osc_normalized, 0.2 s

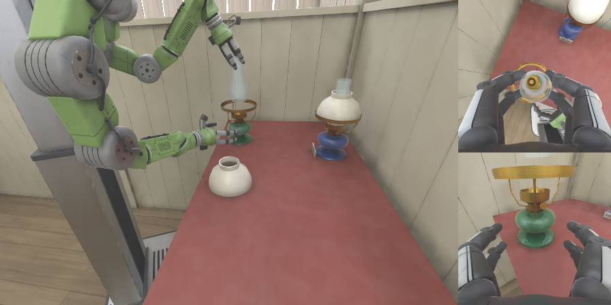R 396 115 879, 82 54 -17, 55 -84 0, 105, tips 19 -60 146, 18 61 146, -18 60 147, -18 -60 147. L 476 160 1147, 49 -5 -87, -9 -100 0, 28, tips 19 23 145, 18 -21 145, -18 -24 146, -18 26 146. Base. Camera 195 -754 1277, 21 85 -49, 96 -27 -5

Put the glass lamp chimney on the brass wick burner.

[0.001, 0.002, -0.001, 0.000, 0.000, 0.000, -0.66, 0.000, 0.000, 0.000, 0.000, 0.000, 0.000, 0.000, 0.000, 0.000, 0.000, 0.000, 0.000, 0.023, 0.055, -0.024, -0.005, -0.010, 0.028, 0.80, 0.000, 0.000, 0.000, 0.000, 0.000, 0.000, 0.000, 0.000, 0.000, 0.000, 0.000, 0.000, 0.000, 0.000, 0.000]
